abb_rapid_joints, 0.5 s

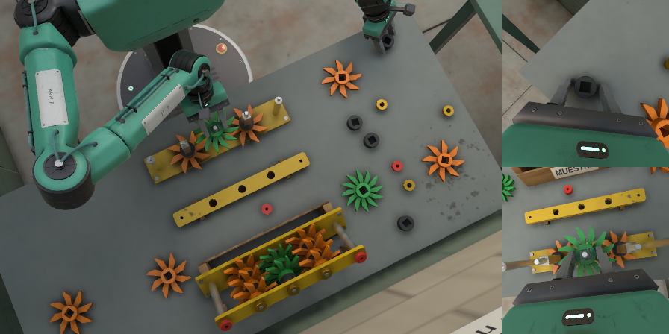R joints 107 12 -106 134 68 -85 -56, 399 2 144, 50 1 -87, 1 -100 0, 41. L joints 95 115 -119 131 43 -58 -115, 342 580 20, 41 28 -87, 55 -83 0, 57. Torso joints 627. Base. Camera 712 -60 1367, -14 8 -99, 43 90 1
T_ROB_R: MoveAbsJ [107.4,12.1,-105.6,134.2,68.2,-85.5,-55.7], vmax, fine, tool0;
T_ROB_R: g_MoveTo 40.7;
T_ROB_L: MoveAbsJ [95.3,114.8,-119.4,131.0,43.3,-57.9,-115.0], vmax, fine, tool0;
T_ROB_L: g_MoveTo 57.0;
Set_torso [627.0];
Set_base [0.0,0.0,0.0];

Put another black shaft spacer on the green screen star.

T_ROB_R: MoveAbsJ [104.4,11.2,-109.2,133.8,63.3,-84.9,-54.0], vmax, fine, tool0;
T_ROB_R: g_MoveTo 31.0;
T_ROB_L: MoveAbsJ [95.6,114.5,-119.6,131.1,42.9,-58.8,-113.1], vmax, fine, tool0;
T_ROB_L: g_MoveTo 6.6;
Set_base [-0.1,0.0,0.0];
